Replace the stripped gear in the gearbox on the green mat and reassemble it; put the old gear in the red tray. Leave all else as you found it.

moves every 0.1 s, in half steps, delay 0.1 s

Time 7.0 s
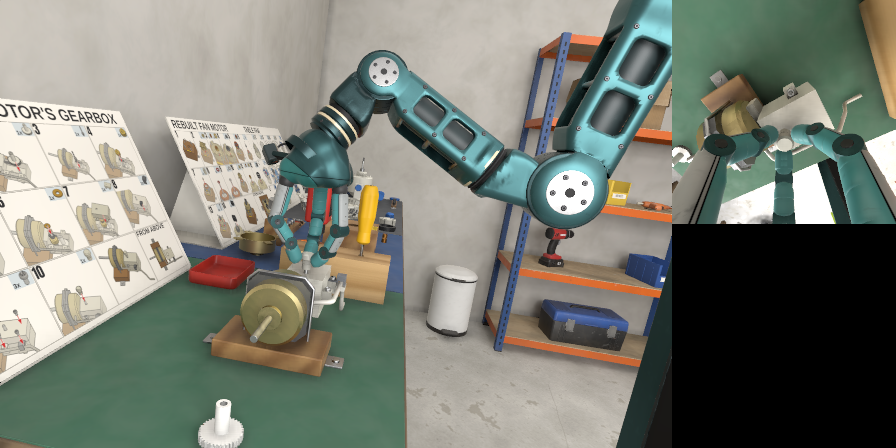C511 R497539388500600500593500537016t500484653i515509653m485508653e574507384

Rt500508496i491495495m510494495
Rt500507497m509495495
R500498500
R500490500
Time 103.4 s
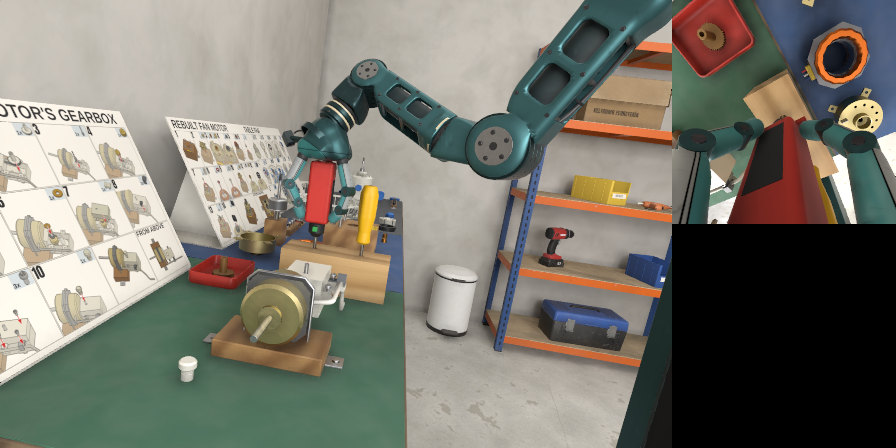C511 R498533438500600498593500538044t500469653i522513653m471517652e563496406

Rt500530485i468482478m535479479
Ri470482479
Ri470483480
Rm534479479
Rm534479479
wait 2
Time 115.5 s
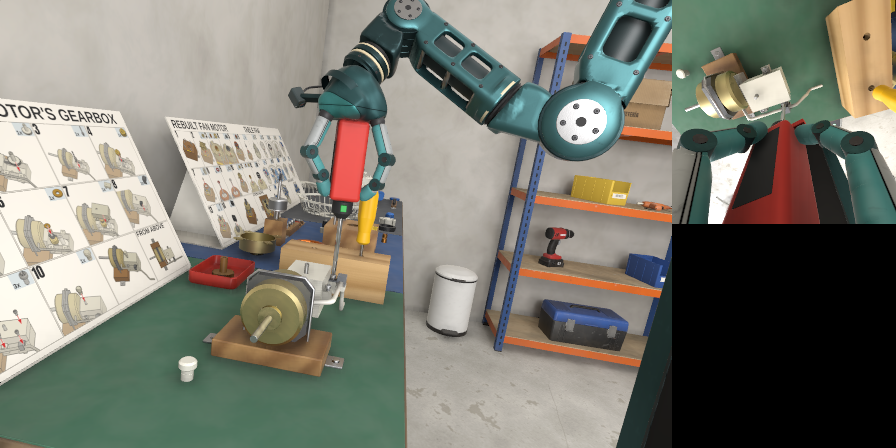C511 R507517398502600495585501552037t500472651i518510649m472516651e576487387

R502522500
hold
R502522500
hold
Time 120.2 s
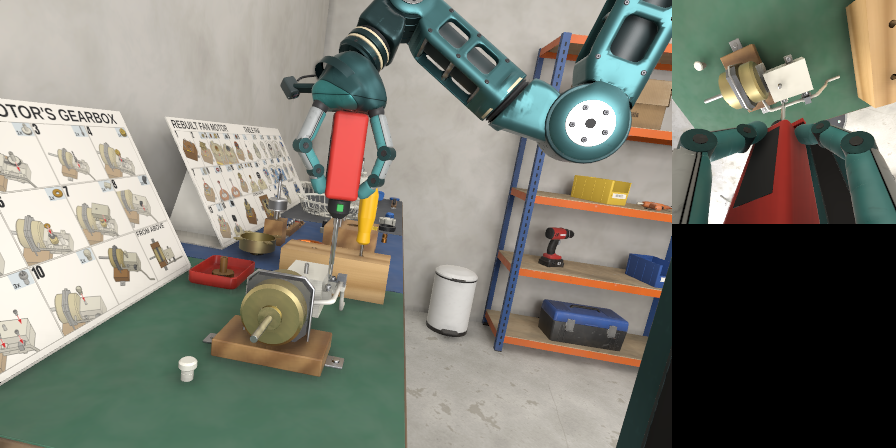C511 R505515387503600496586500551037t500472651i518510650m472516652e576487384

hold
hold
R501500498
hold
R502506500
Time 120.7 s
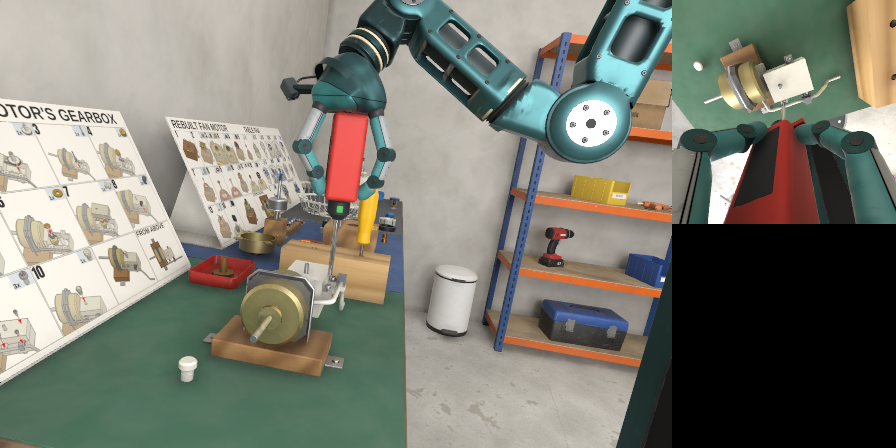C511 R505515387503600496586500552037t500472651i518510650m472516652e576487384

R500512500
R500522500
R500524500
R504522499
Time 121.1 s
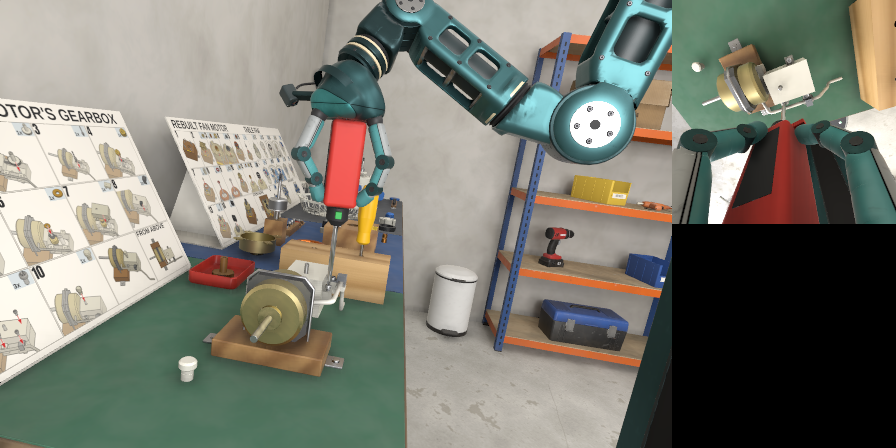C511 R505517387502600496586500552037t500472651i518510650m472516651e577487384

hold
R500522500
R500522500
hold
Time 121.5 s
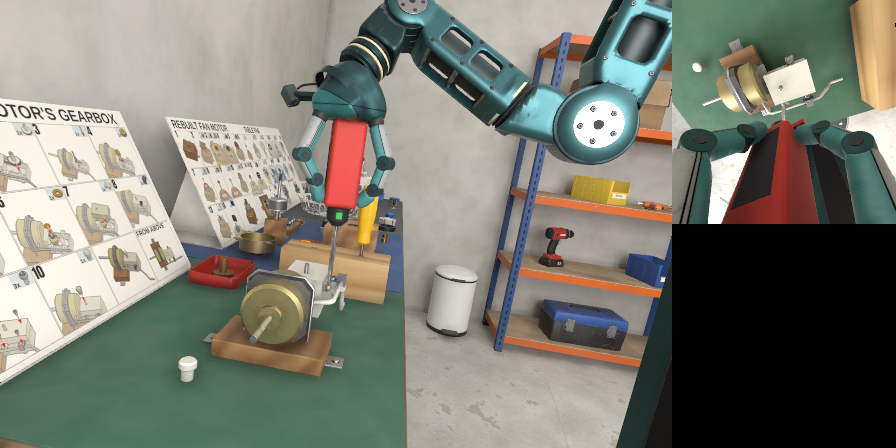C511 R505517387502600496586501552037t500472651i518510649m472516651e577487384

R502522500
hold
R502522500
hold
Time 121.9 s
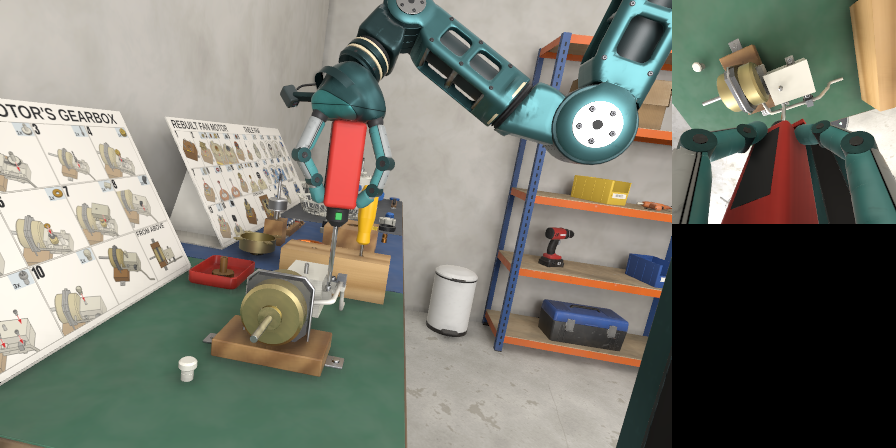C511 R505518387502600496586501552037t500472651i518510649m472516651e577487384

R502522500
hold
R502522500
hold
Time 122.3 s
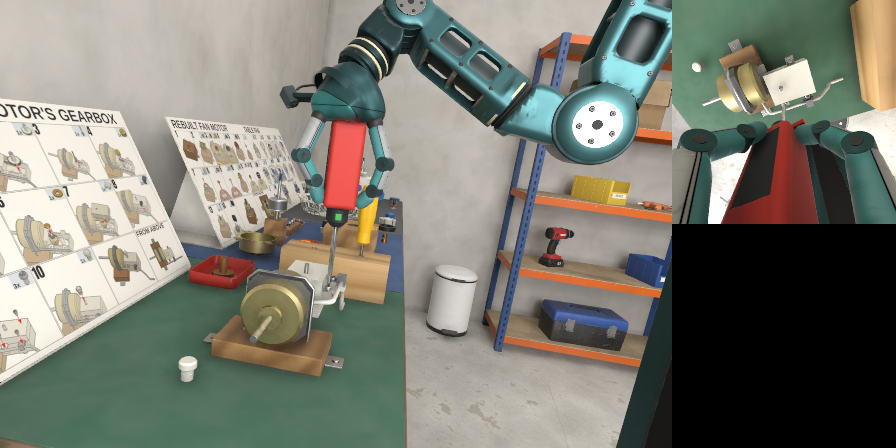C511 R505518387502600496586501552037t500472651i518510649m472516651e577487384

R502522500
hold
hold
R502522500
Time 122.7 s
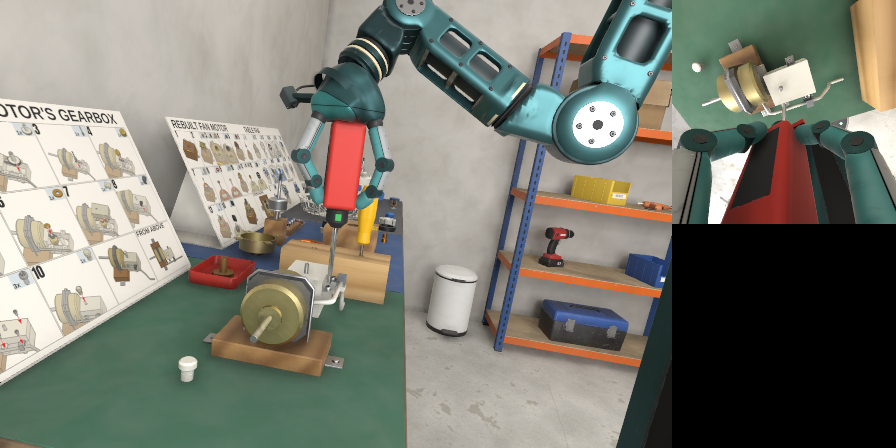C511 R505518387502600496586501552037t500472651i518510649m472516651e577487384

hold
R504522499
hold
R502522500
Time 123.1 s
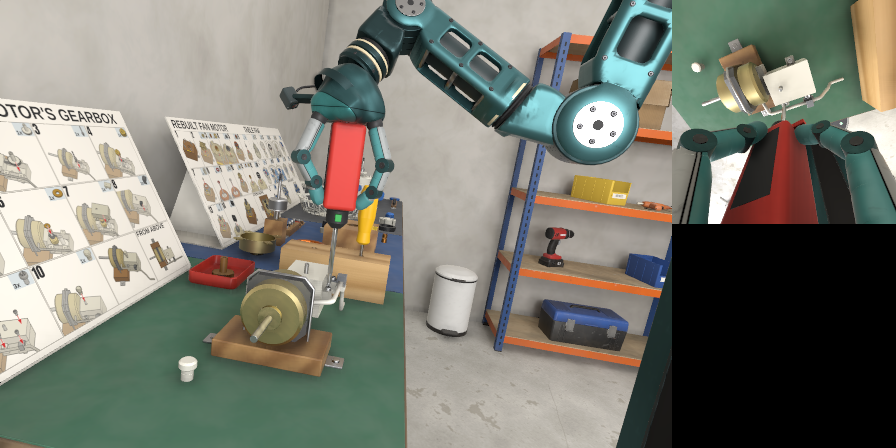C511 R505518387502600496586501552037t500472651i518510649m472516651e577487384

hold
R502522500
hold
hold
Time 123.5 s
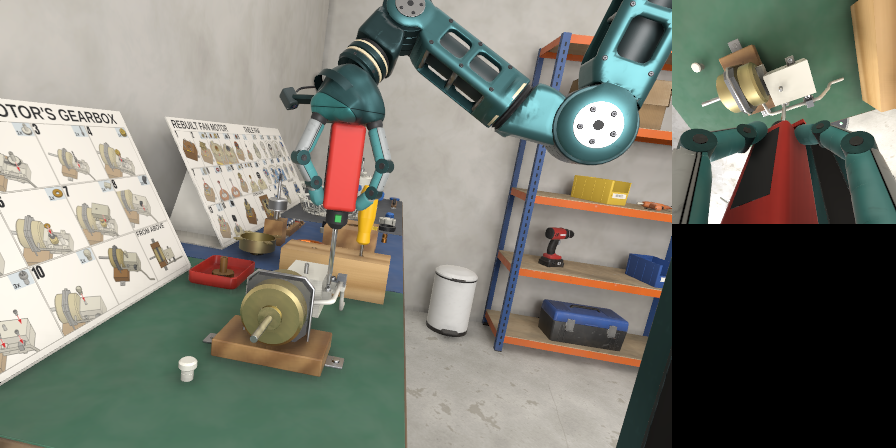C511 R505518387502600496586501552037t500472651i518510649m472516651e577487384

hold
hold
R503510497
R504500499501502498500
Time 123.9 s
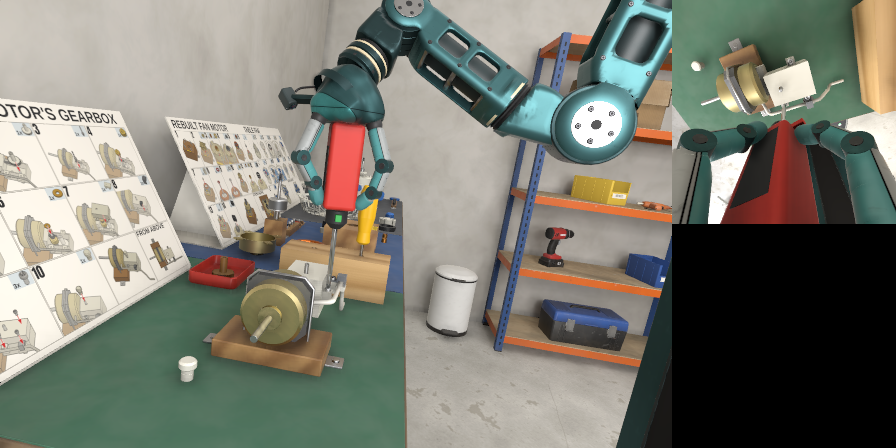C511 R505518387502600496585501553037t500472651i518510649m472516651e577487384

R504498499500494498500
R502494500500488498500
R502484500500492500500
R502474500
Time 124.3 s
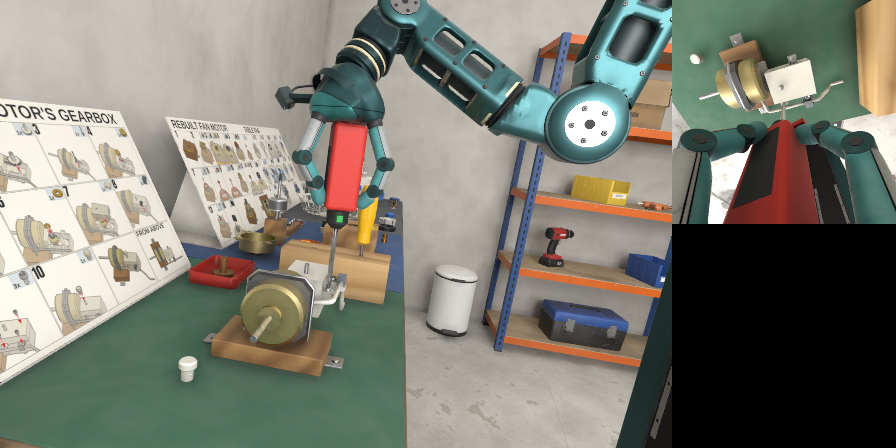C511 R505518387504600496581500558037t500472651i518510650m472516652e576487384

R502468500
R499470504
R495472524500504500500
R492476551500508498500
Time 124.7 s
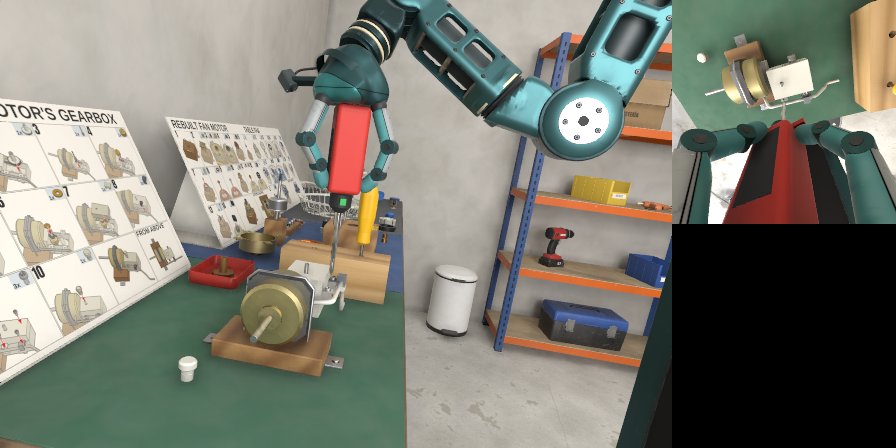C511 R505512387503600496581500558037t500472651i518510650m472516652e574486385

R490484577500512498500
R490490593500514500500
R487498600500516500500
R488504602500516500500
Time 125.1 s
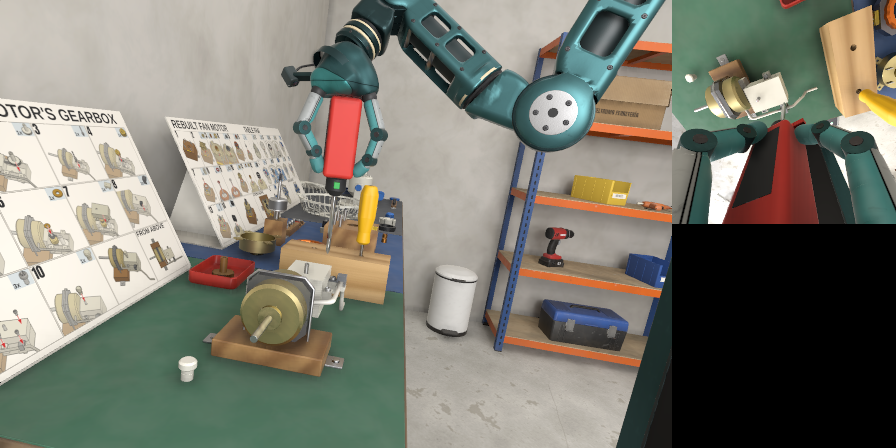C511 R503509403503600495586500551037t500472651i518510650m472516652e569485390

R487508600500516500500
R487508600502516500500
R487508600502516500500
R486510596502516500500
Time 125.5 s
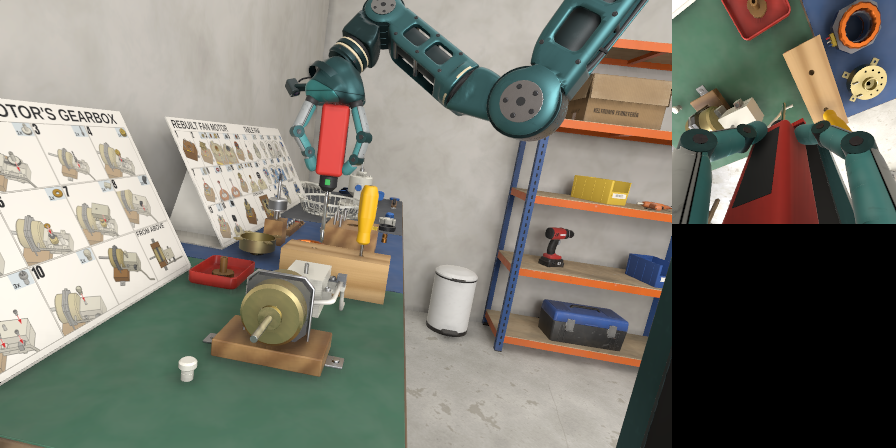C511 R500511424503600495591499541037t500472651i518510650m472516652e565481399

R490516579500512502500
R493520555500508502500
R498516527
R500504508502502500500
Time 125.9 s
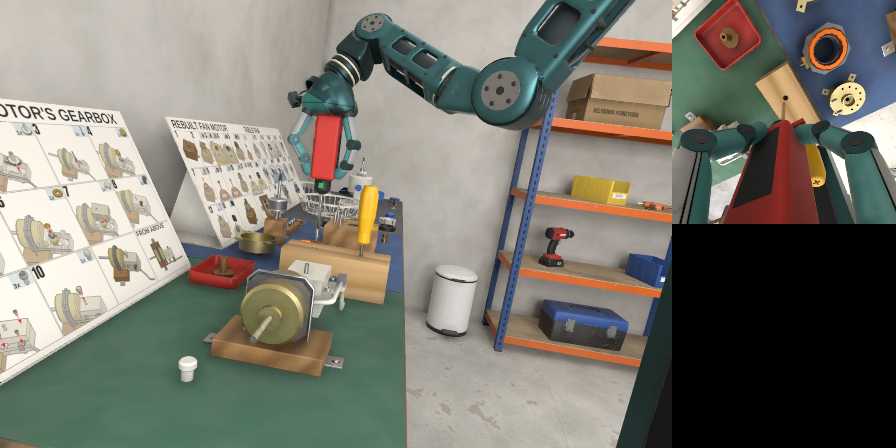C511 R498515439502600494594500533037t500472651i518510650m472516652e562478407

hold
hold
R500498498
hold
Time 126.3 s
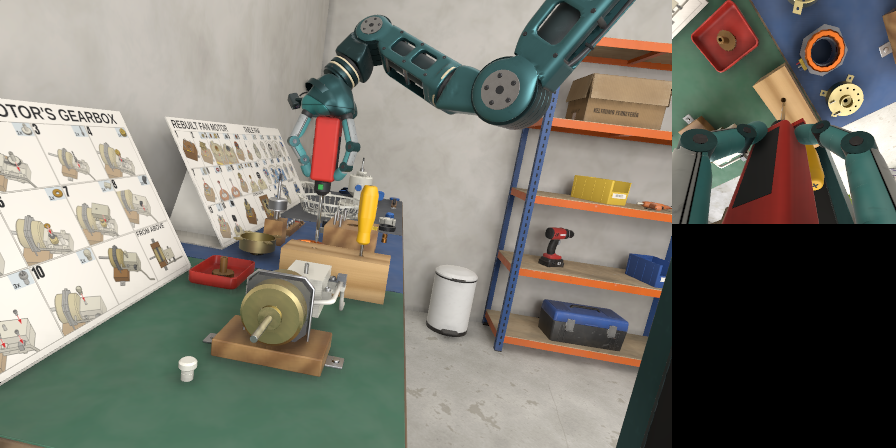C511 R498515439503600495594499533037t500472651i518510650m472516652e562478407

hold
R498500500
R496506499
R498514499
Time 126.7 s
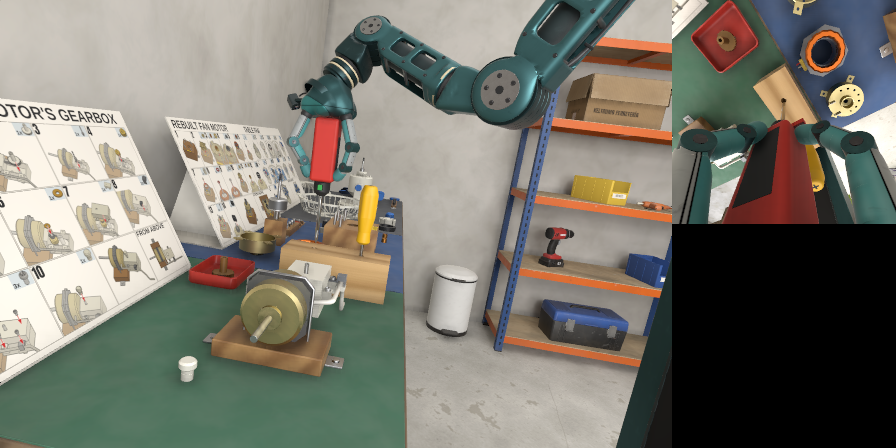C511 R498516439503600495594499533037t500472651i518510650m472516652e561478407

R500520498
R502520500
R502514500
hold
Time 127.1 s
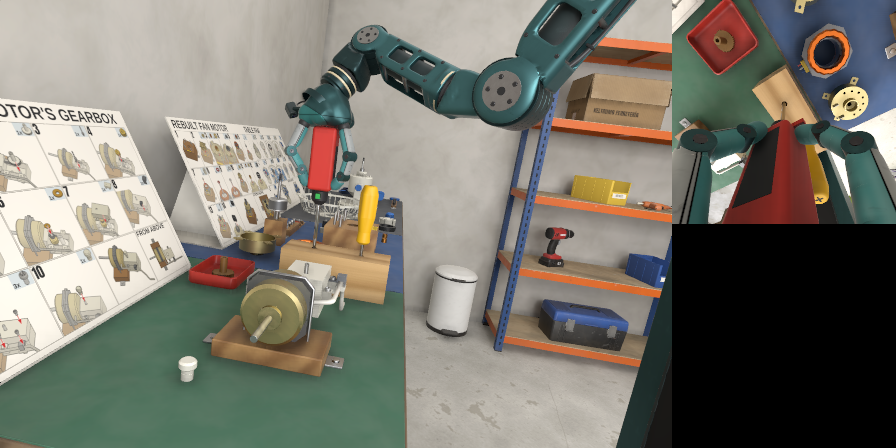C511 R498520439503600495594499533037t500472651i518510650m472516652e562478407

hold
R500498498
hold
R500502500
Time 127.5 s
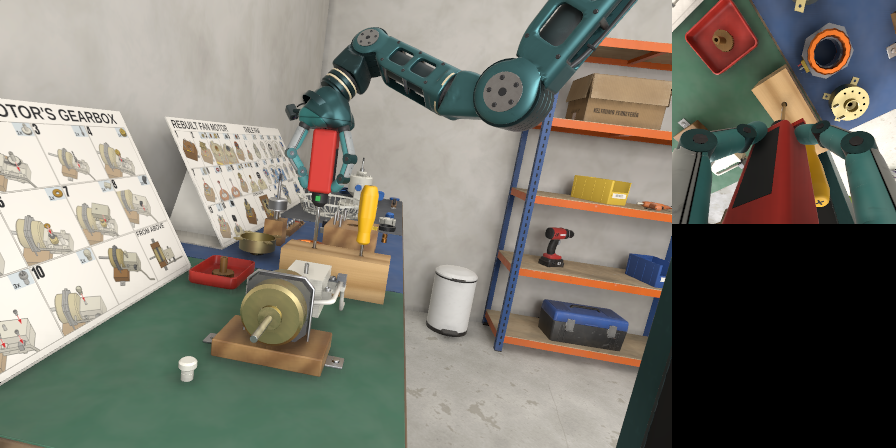C511 R498520439503600495594499533037t500472651i518510650m472516652e562478406

R500516500e500518500
R500532500e500536500
R502546500e500548500
R500548500e502546500
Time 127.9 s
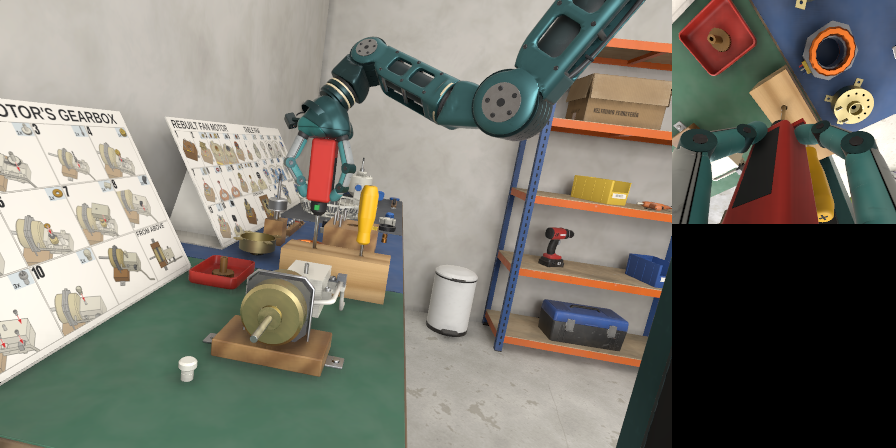C511 R498525439503600495594499533037t500472651i518510650m472516652e562482406

R500546500e502544500
R500534500e498542500
R500516500e499530502
hold
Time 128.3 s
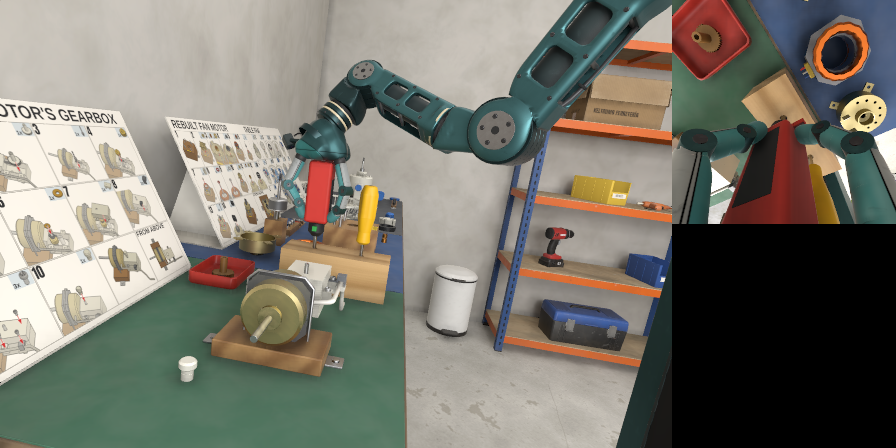C511 R498534439503600495594499533037t500472651i518510650m472516652e562491406

hold
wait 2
Rt500523490i475486484m531482483
Rt500510497i489494495m514492495
Rt500499500i500500501m500500501
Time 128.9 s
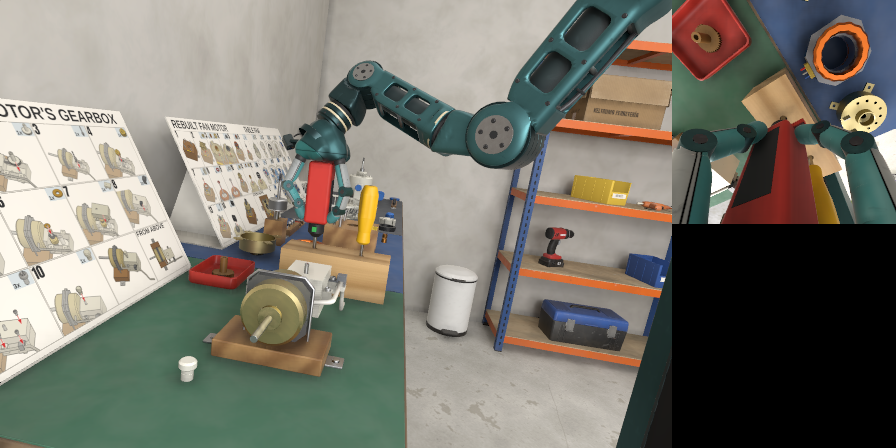C511 R498534439503600495594499533038t500472651i518510650m472516652e562492406

Ri501500500m499500500
Rt500499500i501501500m499500500
Rt500499499i501501499m499501499
Rt500496500i504502500m497502500
Rt500488500i516509501m491505500
Rt500489501i516509502m491505500
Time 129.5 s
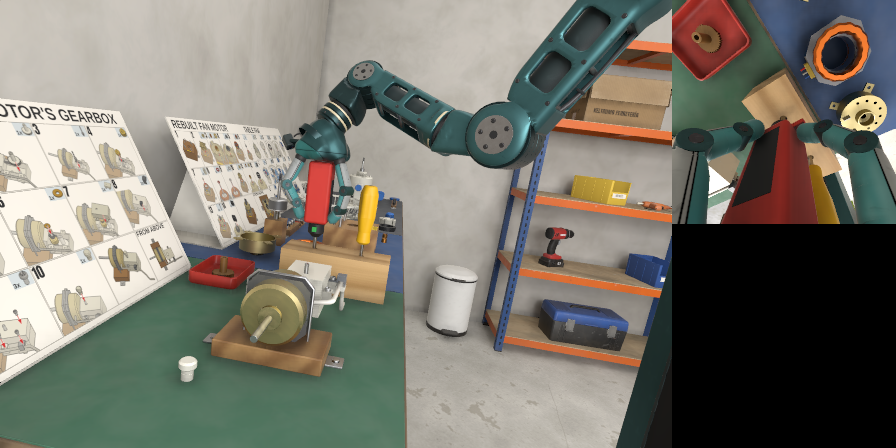C511 R498534439503600495594499533045t500468651i521512650m469518652e562492406

R500498500m495503500
R500488500m499500500
R500472502m502499500
R499442502
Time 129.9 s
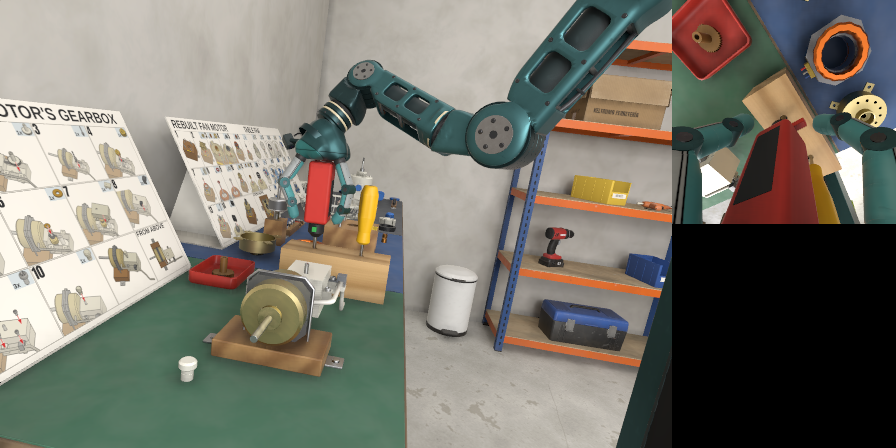C511 R498533439503600495594499533069t500458652i536521652m461522652e562492407

R497416505
R496402507
R497404503
R494418485500498500500
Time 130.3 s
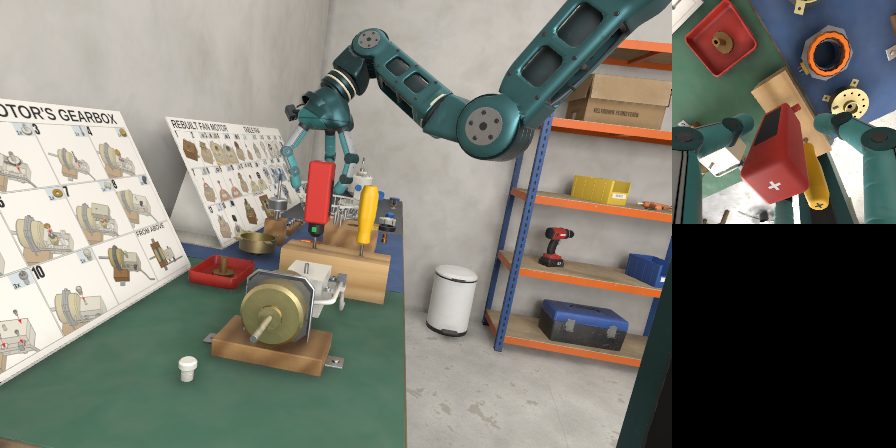C511 R497518439502600495594500533068t500458652i536521652m463522652e558489410

R489436462
R480454435500496500500
R473470412500494500500
R470498402502492500500
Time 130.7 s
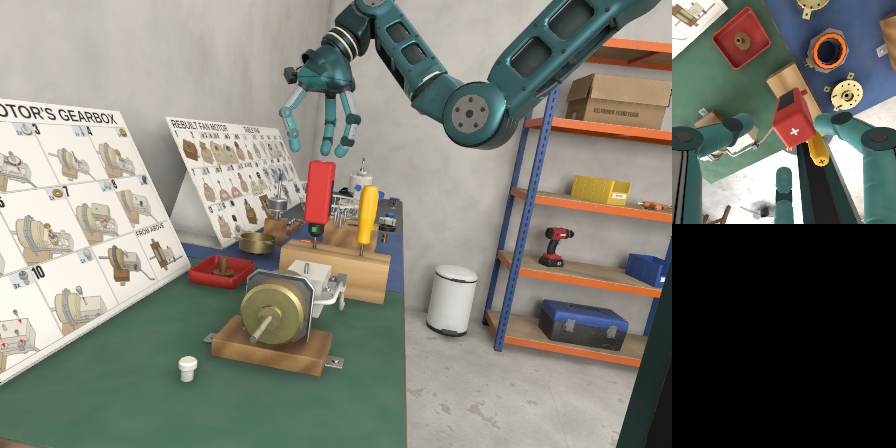C511 R495504433502600495594500534068t500458652i536521652m463521652e553486410

R470522402502492500500
R471542406500494502500
R472550410500494502500
R474556410500494502500
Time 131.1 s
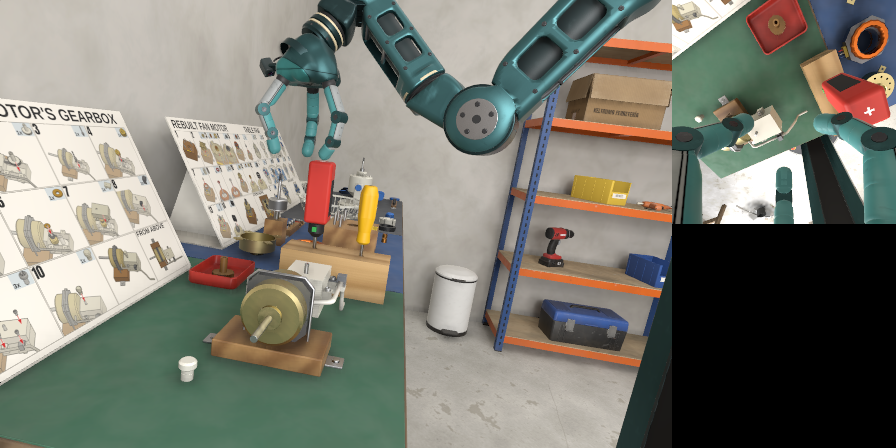C511 R489507413502600497592500539068t500458652i536521652m463521652e552489400

R474556410500494502500
R474556410500494502500
R473554412500494502500
R473554412500494502500
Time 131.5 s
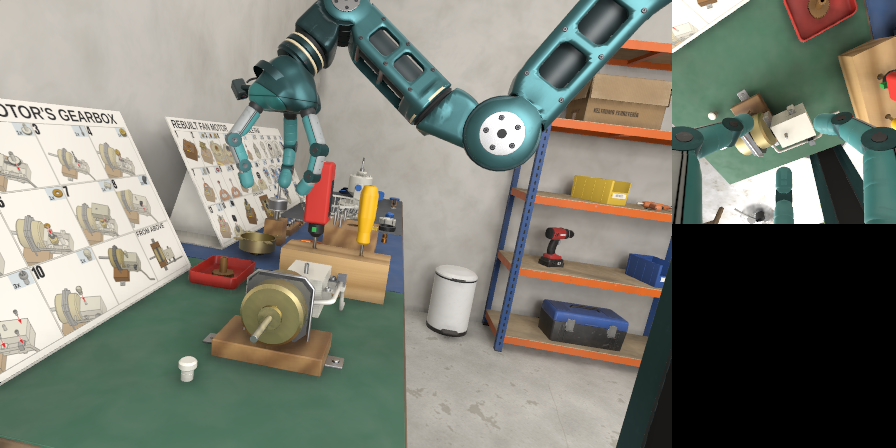C511 R483518395501600498590500543068t500458652i536521652m463521652e554493390

R473554412502494501500
R474556410502492501500
R474556410500492502500
R475560415500494502500
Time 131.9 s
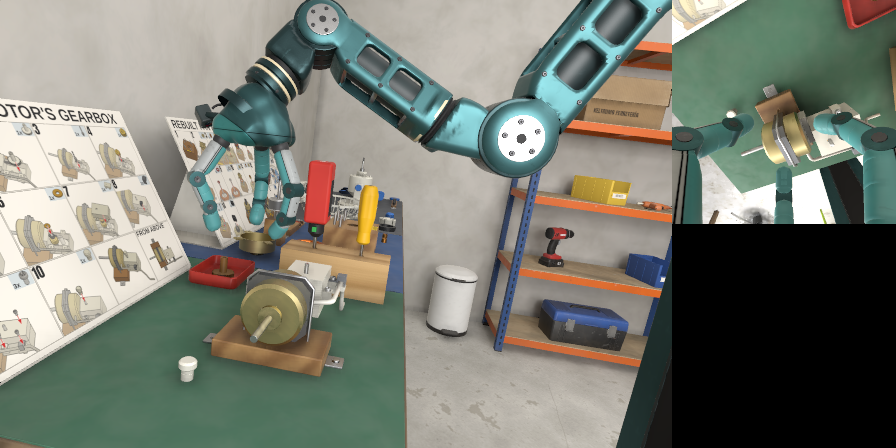C511 R478530376501600499588499547068t500458652i536521652m463521652e555494382

R475566422500496502500
R477576429500496502500
R481580437499496504500
R486574450499496504500
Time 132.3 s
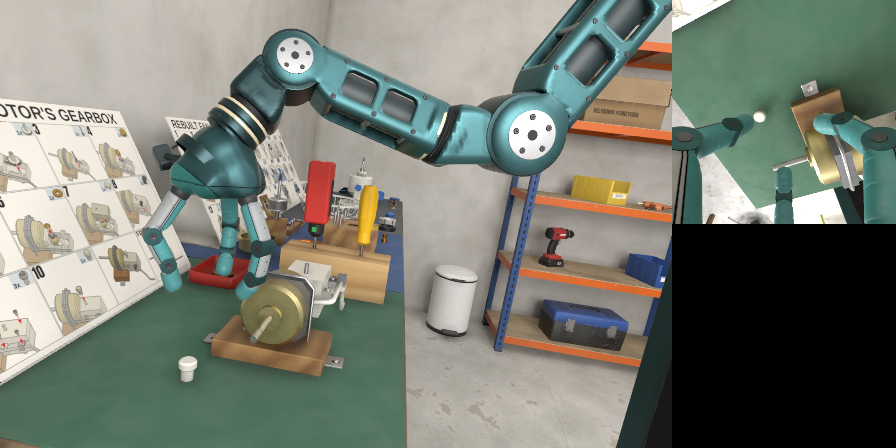C511 R473543360501600500586499550068t500458652i536521652m463521652e553492375

R489558464
R491532481500498502500
hold
hold
